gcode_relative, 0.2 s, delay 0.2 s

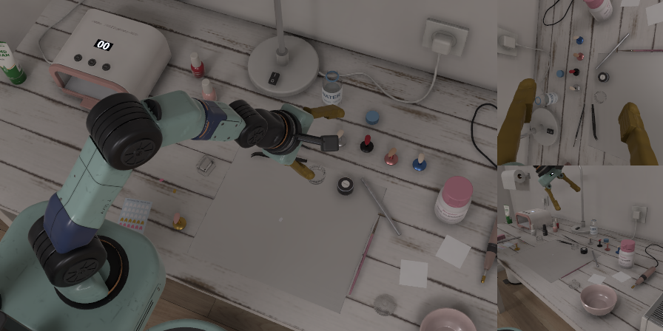R 416 -231 1002, 48 -32 -82, -83 14 -54, 100. Camera -107 -444 1995, 39 27 -88, 41 -91 -10

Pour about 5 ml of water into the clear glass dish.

G91 G1 X31.2 Y4.6 Z3.9 A-8.9 B-0.9 C9.9 S100.0
